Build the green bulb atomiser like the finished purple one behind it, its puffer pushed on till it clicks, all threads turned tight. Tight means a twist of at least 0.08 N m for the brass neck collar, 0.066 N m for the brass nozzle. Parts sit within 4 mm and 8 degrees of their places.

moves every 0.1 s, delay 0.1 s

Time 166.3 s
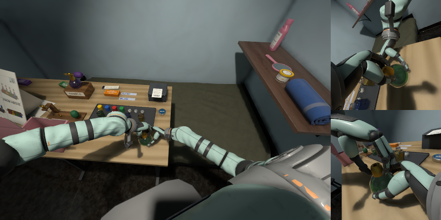C551 R477654333421548461457502590062t513502605i518575605m503576606e574619280 L476644331499600499428498431027t513480604i521440605m505441605e404574275 E476548

L499498500502448500500
L500498500502456501500
L500499500501477501500i499500500
L500499499501493501500
L499499499
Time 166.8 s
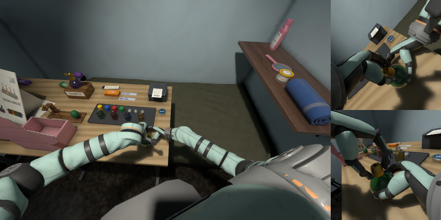C551 R477654333421548461457502590062t513502605i518575605m503577606e574619280 L476643332501600500496500400028t513481604i521440605m505441605e412591269 E476548

hold
hold
L500499498499501500500t500499500i500502500m500502500
Lt500495500i500505500m500505500
L500499499500501500500i500505500
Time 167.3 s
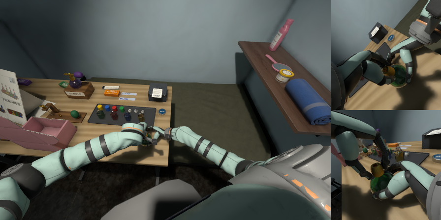C551 R477654333421548461457502590062t513502605i518575605m503576606e575619280 L476643332500600500497500400027t513480604i520441605m505442605e412591269 E476548

Lt499495500i500506500m500500499
L499499499500502500500t500497499i500502499m500502499
Lt501490497i499505498m500505498
L500499499500501500500t501487496i499506498m500508498
L500498499500504500500
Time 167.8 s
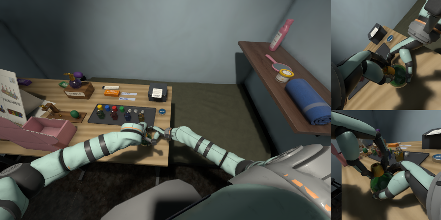C551 R477654333421548461457502590062t513502605i518575605m503576606e575619280 L476644332500600500495500400021t513477604i520444605m505444605e412590269 E476548

L500498499500521500500i499507498
L500499499500538500500
L499499498499547500500t501487496
L500499497499550500500t502485496i499507498m499508497e489456519
L499499498500547499500t502484495i499509498m499509497
